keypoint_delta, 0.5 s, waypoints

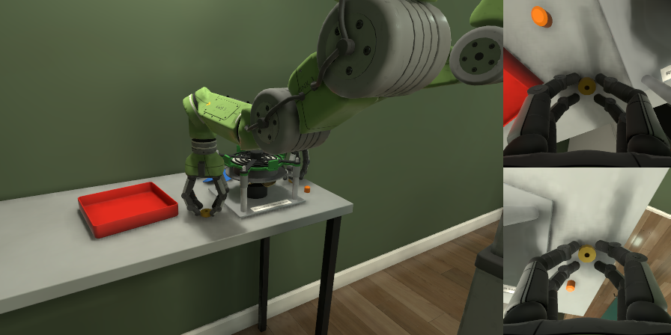R 142 361 980, 0 100 0, 66 0 75, 23, tips 18 -19 147, 18 20 147, -18 19 147, -18 -20 147. L -110 361 735, 0 100 0, 100 0 -4, 22, tips 18 19 146, 18 -19 146, -18 -19 146, -18 19 146. Base. Camera 1205, 1 32 95, 100 -2 0

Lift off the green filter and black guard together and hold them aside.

R496401495444501496554500506t500472500i500526500m500528500r500473499 L497398501532501448467501551t500528500i500472500m500472500r500528500 B500500500
